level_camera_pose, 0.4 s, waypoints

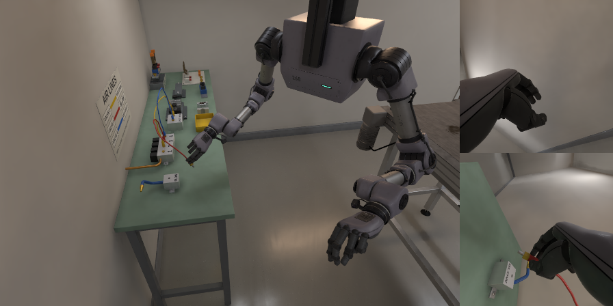R -206 767 969, -73 65 -20, -1 -30 -95, 7, tips 16 37 123, 22 60 125, 5 59 125, -12 43 56, -28 40 51. L 251 632 384, -39 69 -61, 75 62 24, 30, tips 15 -24 124, 22 -69 125, 5 -69 125, -11 -40 66, -27 -38 60. Base. Camera 904, -2 60 80, 100 4 0
R448692492427565480499470405007t500500500i500500500m500500500r500500500l500500500 L563658346461569439575562524030t500500500i500500500m500500500r500500500l500500500 B500500500

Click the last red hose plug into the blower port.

R436694492410535474525494403000t501511496i500494498m500493497 Lm500501500
